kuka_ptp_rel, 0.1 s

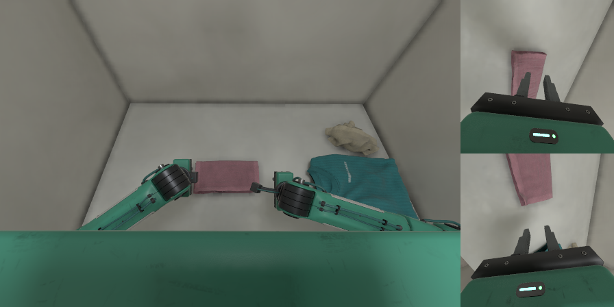R joints 20 43 -66 134 4 -89 -17, 402 -159 997, 54 0 -84, 84 0 54, 31. L joints 10 32 -47 130 3 -93 145, 437 145 1011, 53 0 -85, 85 0 53, 28. Torso joints 860. Base. Head 0 57. Camera 123 -1 1638, 54 0 -84, 0 -100 0

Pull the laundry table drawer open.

R: PTP_REL {A1 -2.02, A2 2.95, A3 -0.21, A4 1.16, A5 -1.50, A6 2.19, A7 1.15}
